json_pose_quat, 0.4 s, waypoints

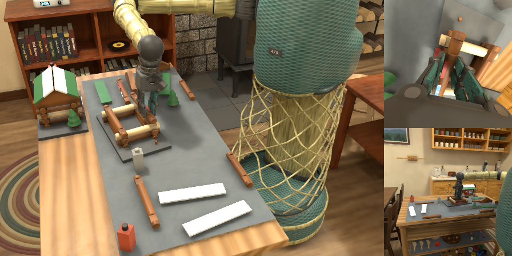R 706 -212 106, 13 -5 -99, 92 -37 14, 24. Base. Camera 1498 678 851, -62 -53 -57, -65 76 -1
{"arm": {"position": [0.706, -0.212, 0.106], "rotation": [0.057, 0.828, 0.557, 0.038], "gripper": 0.024}, "base": [0.000, 0.000, 0.000]}

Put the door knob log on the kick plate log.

{"arm": {"position": [0.704, -0.211, 0.097], "gripper": 0.016}}
